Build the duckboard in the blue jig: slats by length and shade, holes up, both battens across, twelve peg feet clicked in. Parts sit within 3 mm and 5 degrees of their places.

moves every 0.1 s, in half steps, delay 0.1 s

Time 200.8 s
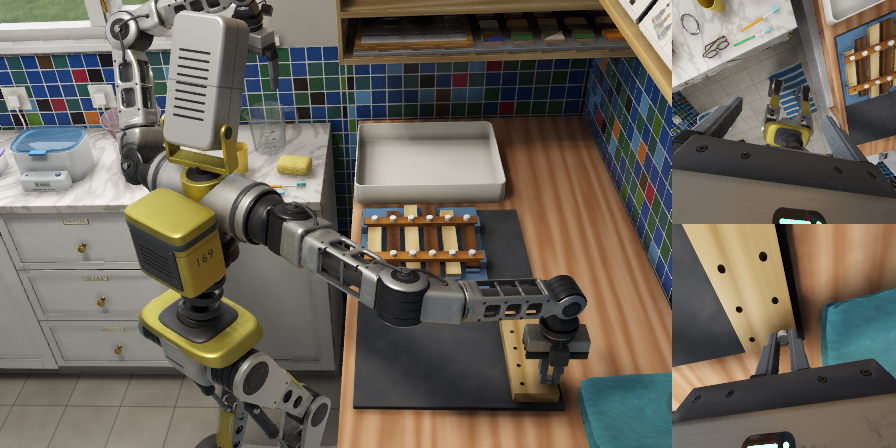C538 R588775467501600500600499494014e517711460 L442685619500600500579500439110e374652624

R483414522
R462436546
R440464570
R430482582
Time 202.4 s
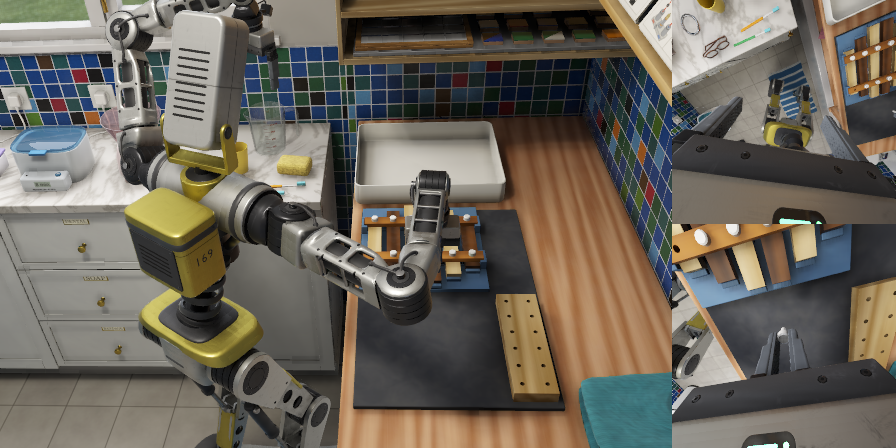C538 R536758532501600500600499494014e518710461 L442685619500600500579500439110e374652624

R430500585
R430502585
R431506583
R433512582e545520615
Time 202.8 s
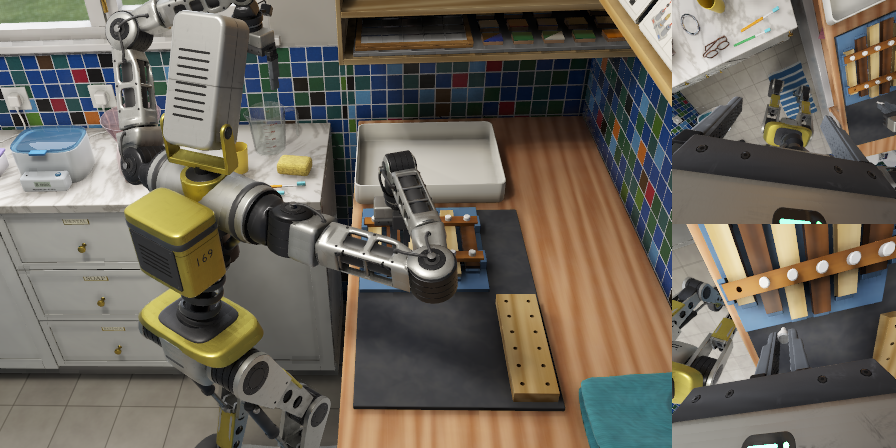C538 R522758549501600500600499494014e532715479 L442685619500600500579500439110e374652624

R438518576e533516607
R455526556
R472534534
R488528513
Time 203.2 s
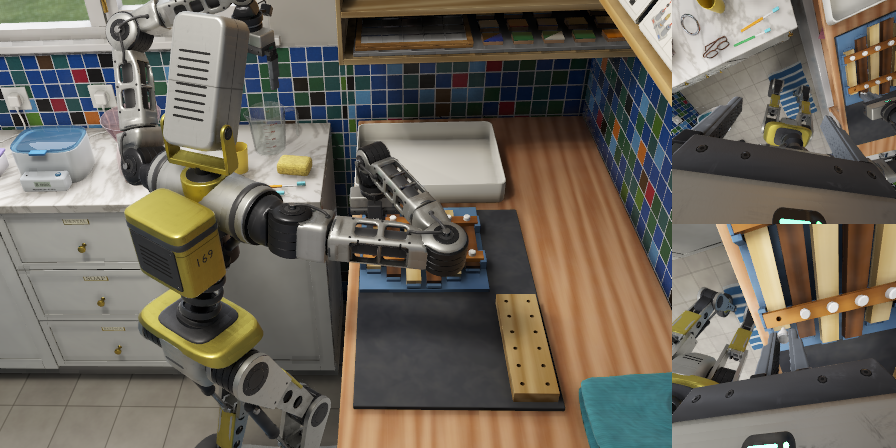C538 R508763566501600500600499494014e540720501 L442685620500600500579500439110e374653624

R497516503
R500506500
hold
hold
R500506497
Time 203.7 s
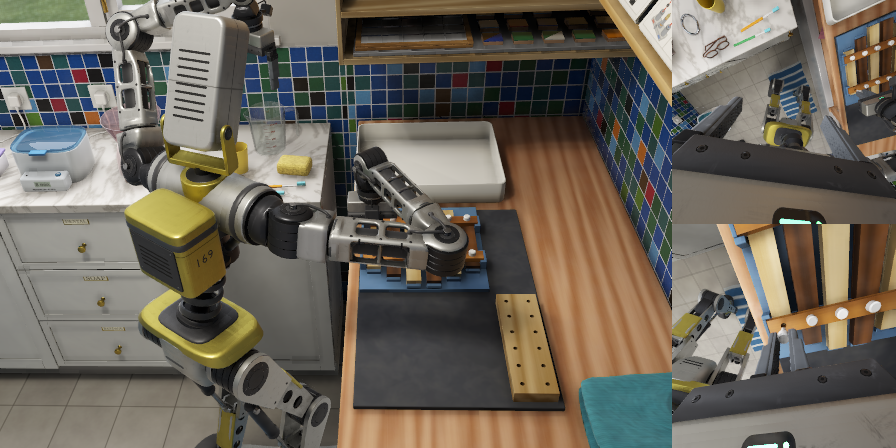C538 R507766567501600500600499494014e540722503 L442685619500600500579500439110e374653624

R500514497
R500520497
R500522500
R500520500
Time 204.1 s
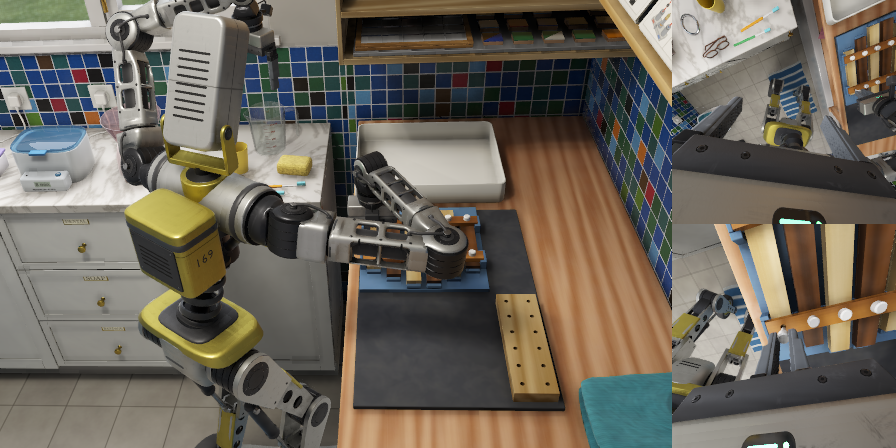C538 R507769566501600500600499494014e540722503 L442685619500600500579500439110e374653624

R500516500
R500516500
R500520500
R501524499
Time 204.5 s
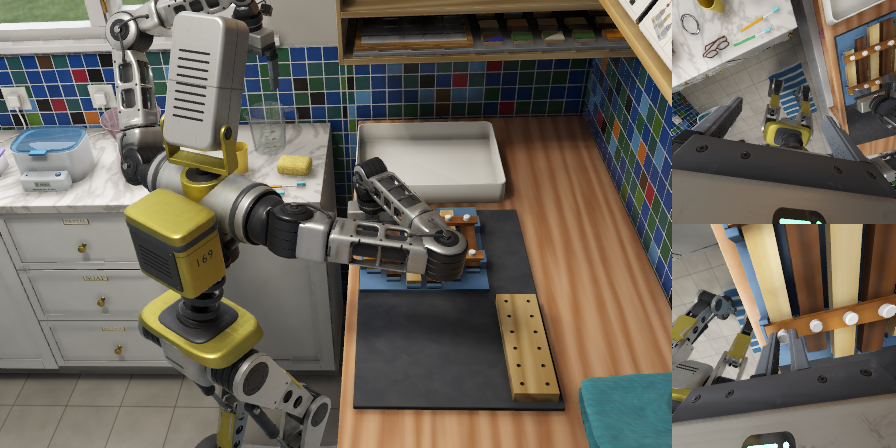C538 R507773567501600501600499494015e539724502 L442685619500600500579500439110e374653624

R501524499
R501528499
R501530499
R501530499
